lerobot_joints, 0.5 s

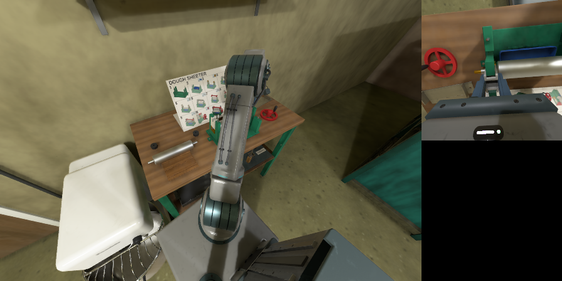R joints 50 37 -12 77 8 67 -55, 378 -500 133, 0 0 -100, 14 99 0, 25. Torso joints 477. Base. Head -38 50. Camera -16 102 635, 51 -40 -76, -62 -78 0
{"j1.pos": 49.8, "j2.pos": 36.9, "j3.pos": -12.3, "j4.pos": 77.1, "j5.pos": 7.9, "j6.pos": 66.8, "j7.pos": -54.8, "grip.pos": 23, "t1.pos": 477.5, "forward.pos": 0.0, "left.pos": 0.0, "turn_left.pos": 0.0, "pan.pos": -38.3, "tilt.pos": 49.7}

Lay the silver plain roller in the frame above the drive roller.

{"j1.pos": 49.8, "j2.pos": 37.0, "j3.pos": -12.3, "j4.pos": 77.1, "j5.pos": 7.9, "j6.pos": 66.6, "j7.pos": -54.8, "grip.pos": 34, "t1.pos": 477.5, "forward.pos": 0.0, "left.pos": 0.0, "turn_left.pos": 0.0, "pan.pos": -38.3, "tilt.pos": 49.7}
